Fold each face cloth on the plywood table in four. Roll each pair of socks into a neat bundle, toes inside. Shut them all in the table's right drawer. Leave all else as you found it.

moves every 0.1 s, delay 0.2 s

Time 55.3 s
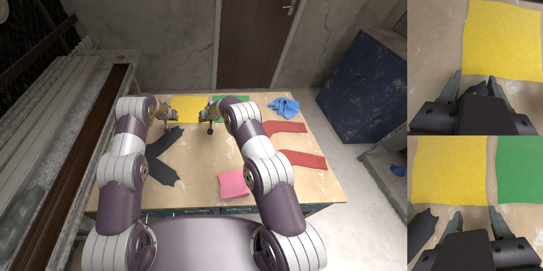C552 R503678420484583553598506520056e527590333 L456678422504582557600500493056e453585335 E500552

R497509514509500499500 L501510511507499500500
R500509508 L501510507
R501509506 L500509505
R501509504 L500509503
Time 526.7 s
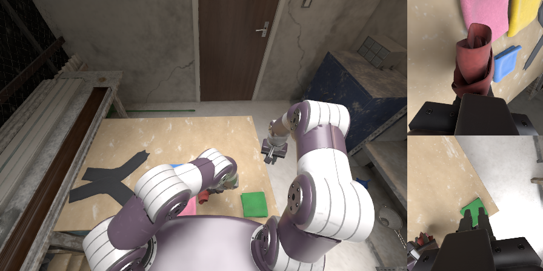C552 R578677351514599498592486464016e559566309 L501720338451583526426445539019e507609305 E500552

L501503497
hold
hold
hold
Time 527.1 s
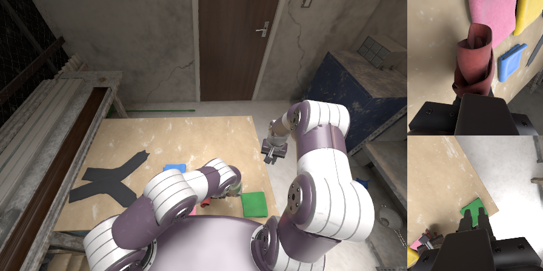C552 R578677351514599498592487464016e558566309 L504725336450581529430442541019e509615302 E500552

hold
hold
L498499500
hold
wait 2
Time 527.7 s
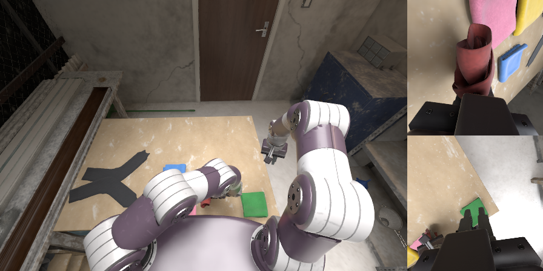C552 R578677351514599498592487464016e559566309 L503725336450581529429442541019e509615302 E500552

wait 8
Le507497504
Le511495507
Le510496507
Le509497506
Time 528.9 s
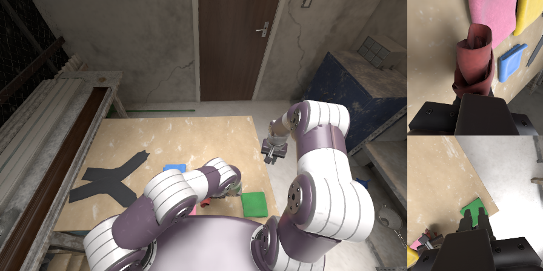C552 R578677351514599498592487464016e559566309 L504725336450581529429442540019e510614303 E500552

hold
Le507498504
L500500498
L502503497500501501500
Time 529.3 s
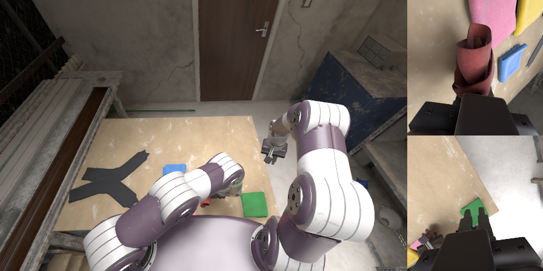C552 R578677351514599498592487464016e559566309 L503725336450581529429442541019e513612305 E500552

L506505498
L508507497501500501500
L509507496
L508507495
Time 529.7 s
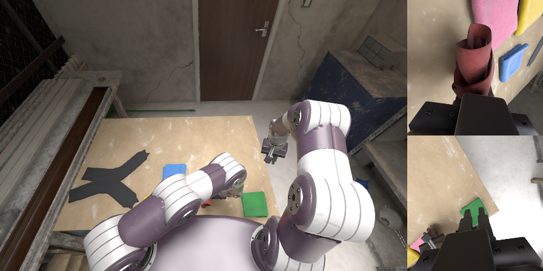C552 R578677351514599498592487464016e559565309 L505726336449581530430441541019e516613305 E500552

Re501497505 L509507496500500501500e503505497
L509507496e506512495
L509507496501501501500e504513492
L509505496501501501500
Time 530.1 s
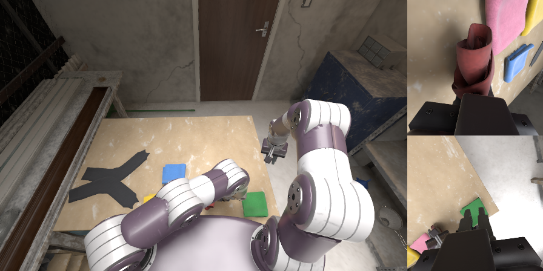C552 R578677351514599498592487464016e559565310 L509729334448580530431440540019e518618303 E500552

L508504496
L505503496
hold
L500500499
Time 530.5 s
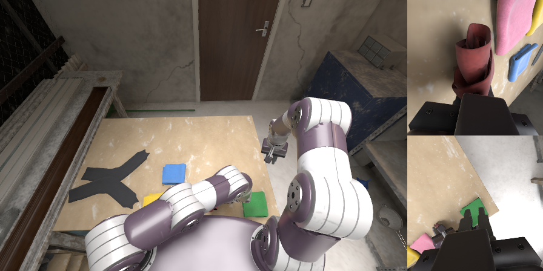C552 R578676351514599498592487464016e559564310 L513732333447579531432439540019e519623300 E500552

hold
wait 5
L499497499501500501529
L499496499
L499497499500500500500
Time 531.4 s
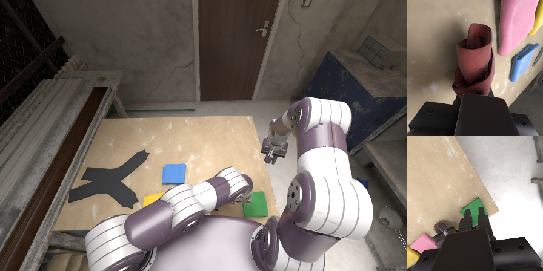C552 R578676351514599498592487464016e559565310 L514732332448579531431439540019e519624300 E500552

hold
hold
hold
hold
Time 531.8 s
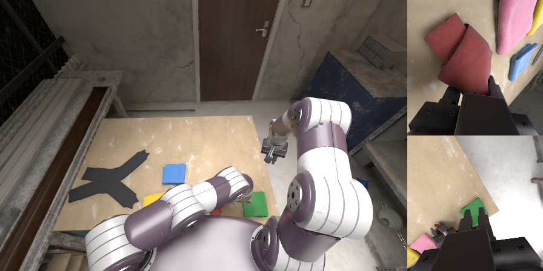C552 R578676351514599498592487464016e559565310 L514731332447579531432439540048e519623300 E500552

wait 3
L501498501501501499500
L504497503502502499500
L507495506504503498500
L509494508505504497500
L510492509505505497500
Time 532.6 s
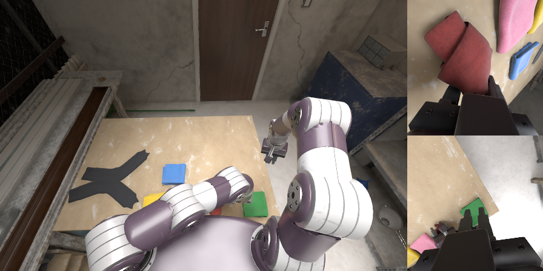C552 R578676351514599498592487464016e559565310 L515731333448579533432439540048e520623299 E500552

L511491509505505497500
L512491508506505497500
L513490507506505497500
L513489507506505497500
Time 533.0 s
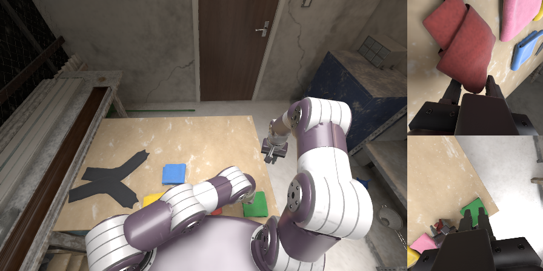C552 R578676351514599498592487464016e559565310 L520728337454578542432439540048e520620298 E500552

L510489507505504496500
L504489508501499495500
L497490508497493495500
L491490511494490494500
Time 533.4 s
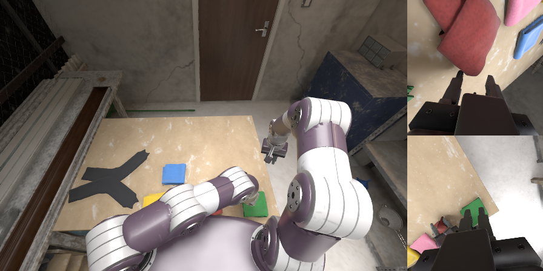C552 R578676351514599498592487464016e559565310 L526724341461577551431439540048e521617297 E500552

L485490512493488493500
L481490513492487493500
L479490513492487493500
L478489512492487494500
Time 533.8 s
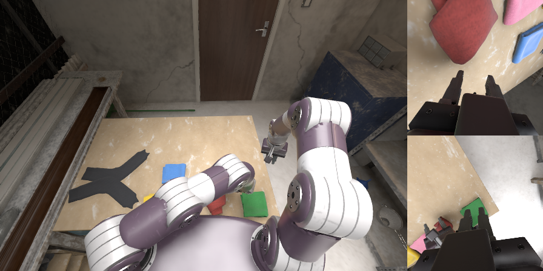C552 R578676351514599498592487464016e559565310 L522720346462584540421448534048e517610304 E500552

L477489510493486494500
L478488509495486493500
L477487508497486492500
L476487507497486492500
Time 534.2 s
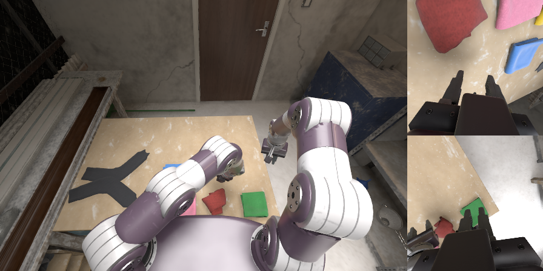C552 R578676351514599498592487464016e559565310 L513716351465591522411460522048e509602315 E500552

L475487507497486492500
L474486507498486492500
L473486506498485492500
L472485506498485493500
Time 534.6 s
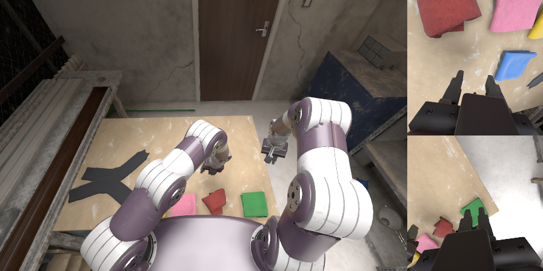C552 R578676351514599498592487464016e559564310 L503710355473596511404473504048e498594322 E500552

L471485506498486493500
L469484505498486492500
L469484504497486492500
L474487502498489494500
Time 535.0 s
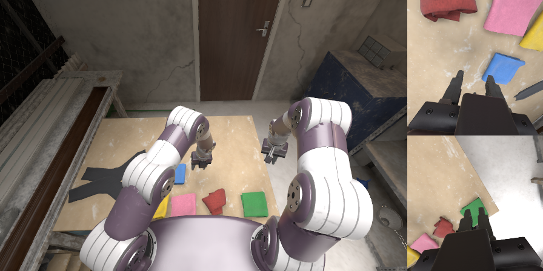C552 R578676351514599498592487464016e559565310 L491704358483599503403484484048e486586327 E500552

L481491501499492496500
L490495500499496498500
hold
hold
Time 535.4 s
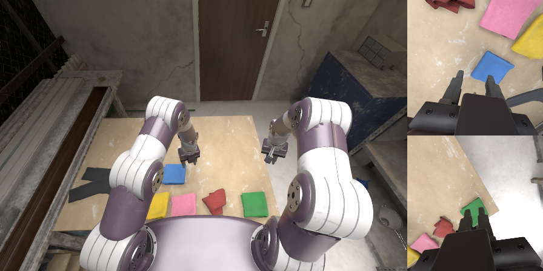C552 R578676351514599498592487464016e559564309 L481699360493600498406493468048e475580330 E500552

L500499499
hold
B500505500
B500515500
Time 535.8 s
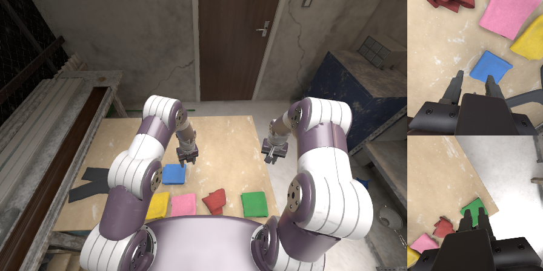C552 R578676351514599498592487464016e559564309 L480699360494600498406493467048e473580330 E500552

B500526499
B500536499
B500545500
B500553500
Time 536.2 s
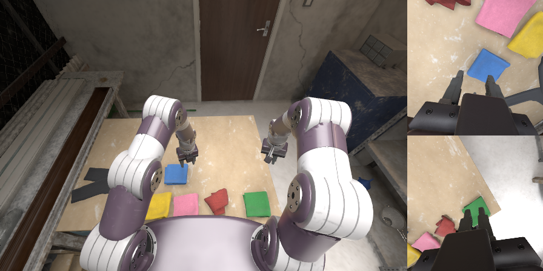C552 R577677351513599498592487464016e556564309 L478698360493600498406493467048e470579330 E500552

B500559499
B500563499
B500566499
B500566499
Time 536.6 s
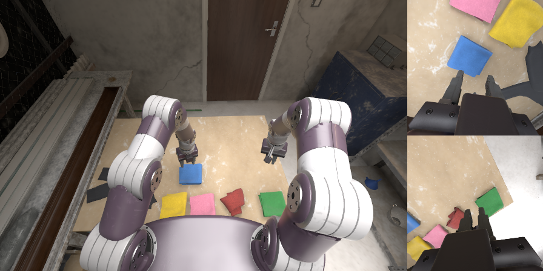C552 R578676351514599498592486464016e559564309 L479698360494600498406493467048e473579330 E500552

B500566499
B500563499
L500499499 B500559499
B500552500
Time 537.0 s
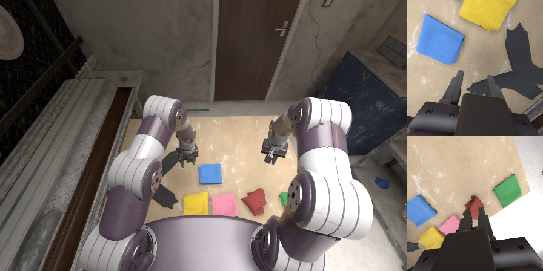C552 R578676351514599498592486464016e560564310 L480698360494600498406493467048e474580330 E500552

B500545500
B500536499
B500527499
B500516500
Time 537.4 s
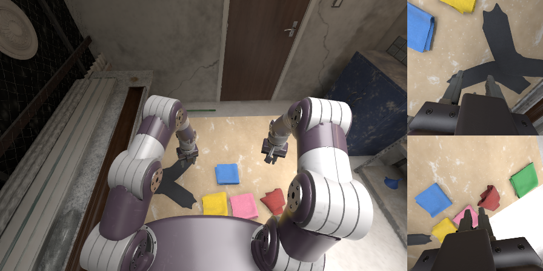C552 R579676351514599498592486464016e561564310 L481699360494600498406494467048e475579330 E500552

hold
hold
L500500498500496501504 B500500500
L494500497500492500500
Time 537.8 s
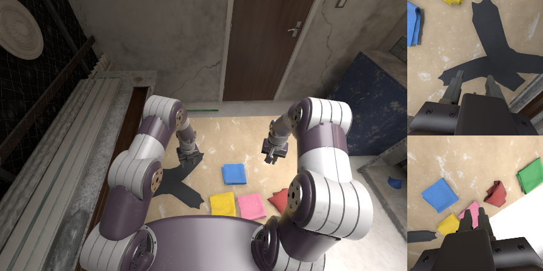C552 R579676351514599498592486464016e561565310 L481699360494600498406494467048e476579330 E500552

L487501497499487500500
L485502497499484500500
L486503496499482501500
L487503495499482501500
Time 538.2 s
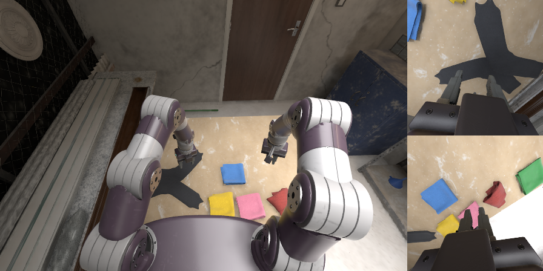C552 R578676351514599498592487464016e559564310 L477699359494600496410493456052e471580330 E500552

L487502495499482501500
L487502495499482501500
L486503495499482501500
L486503495499482501500
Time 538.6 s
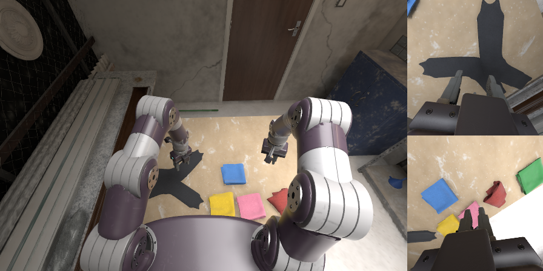C552 R578676351514599498592487464016e559564309 L472700358494600493425491434052e468581332 E500552

L486503495499482501500
L486503495498482501500
L487503495498482501500
L487503495499482501500
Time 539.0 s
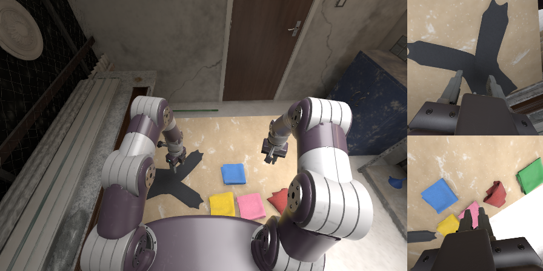C552 R578676351514599498592486464016e559564310 L466702356495599490447489416052e464582333 E500552

L487503495500482501500
L487503495499482501500
L488503495499482501500
L487504495499482501500
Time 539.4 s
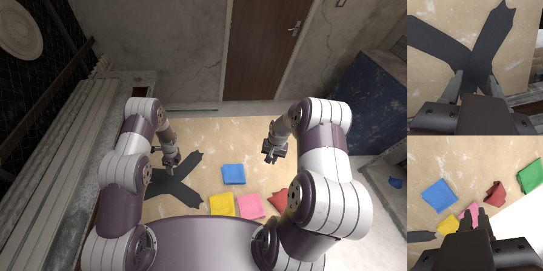C552 R578676351514599498592487464016e559564309 L460704354497599487472487405052e459583334 E500552

L487504494499483501500
L487504494499482501500
L488504494499482501500
L488504494499482500500
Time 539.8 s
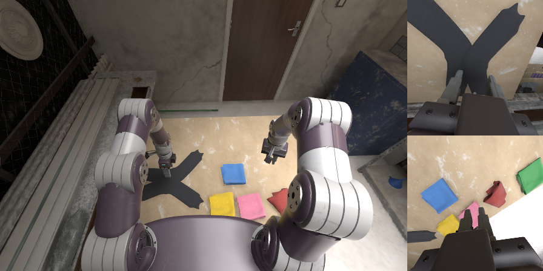C552 R578676351514599498592487464016e559564309 L455706353500599485499485401052e454585334 E500552

L488503494499482500500
L487503495499483501500
L487504495498483502500
L487504494498482503500
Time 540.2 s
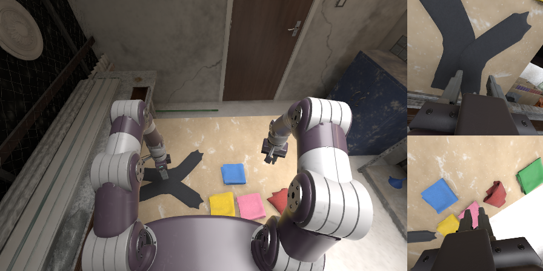C552 R578676351514599498592486464016e559564310 L450708350504599484526483405052e448586334 E500552

L487504494498482504500
L488504493498483504500
L488504493498483503500
L488505493498483503500
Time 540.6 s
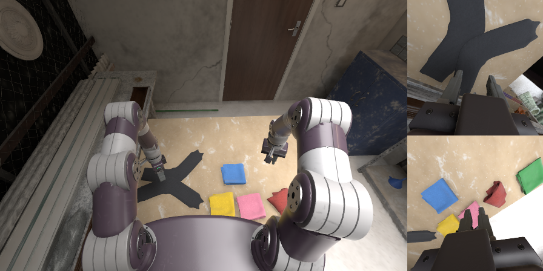C552 R578676351514599498592486464016e559564309 L444710349504598482551482416052e444588335 E500552

L487505493498483504500
L488504493498483504500
L488505493498482503500
L488505493498482503500
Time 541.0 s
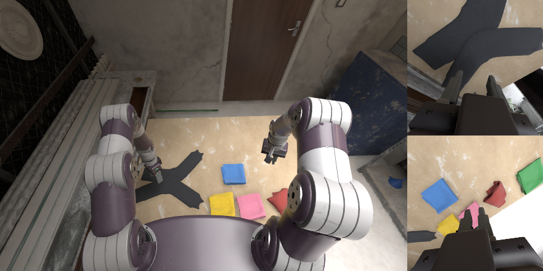C552 R578676351514599498592486464016e559564310 L438712346504598480572483433052e439590335 E500552

L488505493498483503500
L488505493498483504500
L488505493498482504500
L488505492498482503500
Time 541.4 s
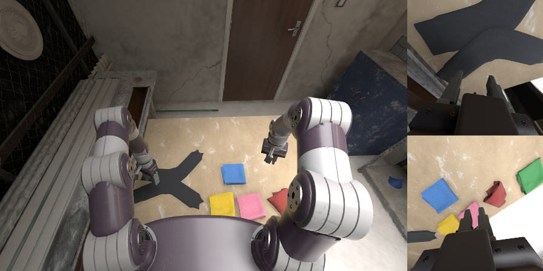C552 R578676351514599498592486464016e559564310 L433715343505597478588485455052e435593334 E500552

L488505492498483503500
L488505492498483504500
L488506492498483504500
L488506493498483503500
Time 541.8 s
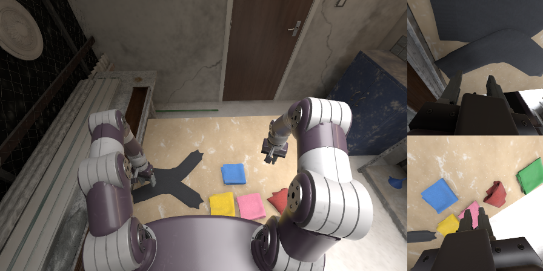C552 R578676351514599498592486464016e559564310 L428717340507597477598489481052e430595333 E500552

L488505492498482503500
L489505492498482504500
L489506492498483504500
L489506492498484503500
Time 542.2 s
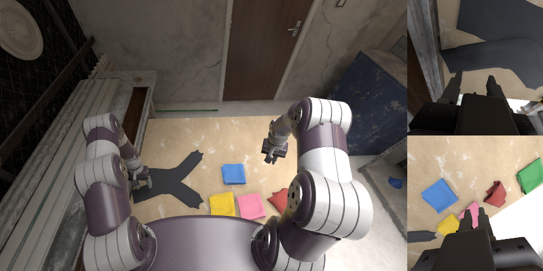C552 R578676351514599498592486464016e560564310 L422720337508597475599494508052e425598332 E500552

L491504493498487502500
L494503495499490502500
L497501497500494502500
hold
